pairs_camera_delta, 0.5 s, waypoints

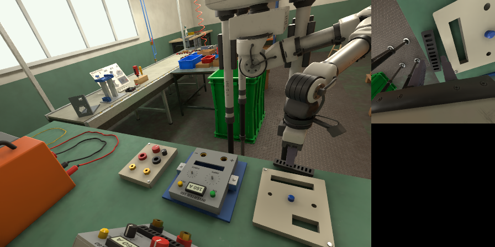R 326 102 540, 17 84 51, -60 50 -63, 35. Camera 468, -17 -85 -50

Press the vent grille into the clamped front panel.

position x=+4 y=+23 z=+14
